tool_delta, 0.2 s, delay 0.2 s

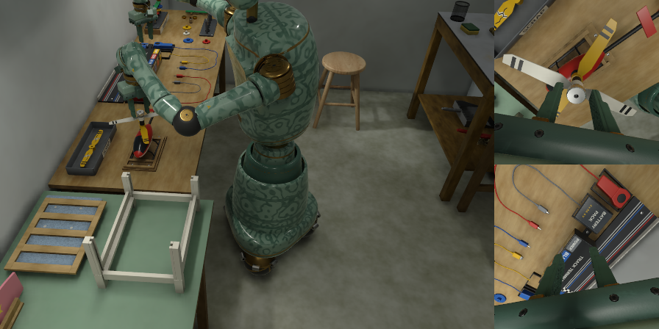R -413 780 1737, 0 100 0, -70 0 -72, 38. L -352 832 1250, 0 100 -1, 82 1 58, 40. Base. Camera 1768, 1 65 76, 100 -2 0

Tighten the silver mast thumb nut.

R500500500 L500500500500500398500 B500500500
